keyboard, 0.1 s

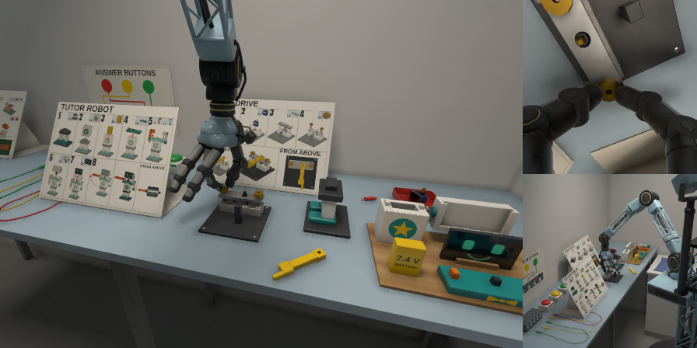R -98 281 576, -4 100 -4, -68 -5 -73, 12, tips 0 -20 175, 30 124 158, 0 15 176, -30 122 159. Base. Camera 369, 0 41 91, 100 0 0

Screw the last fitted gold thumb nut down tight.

> e11 x12 index 0 -2 2 ring 0 -2 2
